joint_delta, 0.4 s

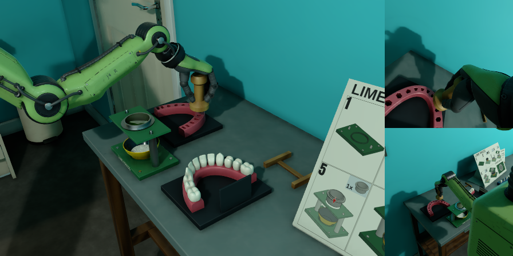R joints 33 7 78 -72 8, 666 -229 100, 5 -2 -100, 98 -18 5, 20, tips 15 28 124, 21 63 126, 4 62 125, -13 57 122. Torso joints 759. Base. Camera 128 -1062 589, 45 73 -51, 83 -56 -7

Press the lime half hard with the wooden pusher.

R495501513491502485t503528490i499483494m501491497r500500500 B577504567
